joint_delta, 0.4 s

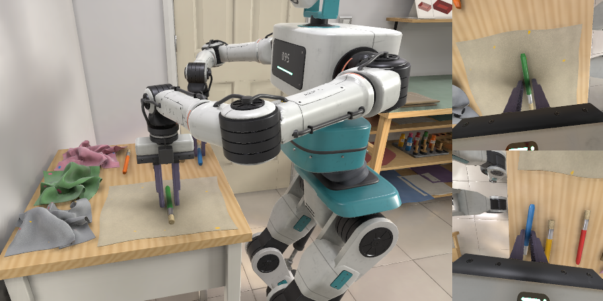R joints 77 55 -88 128 -101 88 -11, 345 -200 815, 0 0 -100, 100 -10 0, 15. L joints 83 24 -91 94 84 -87 -20, 459 77 817, 0 0 -100, -100 -1 0, 25. Torso joints 305. Base. Camera 470 790 1270, -19 -89 -41, -98 21 0

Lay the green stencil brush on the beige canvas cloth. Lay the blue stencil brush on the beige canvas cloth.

R501500501500502501500496 L520510517510521476498500 B500500500
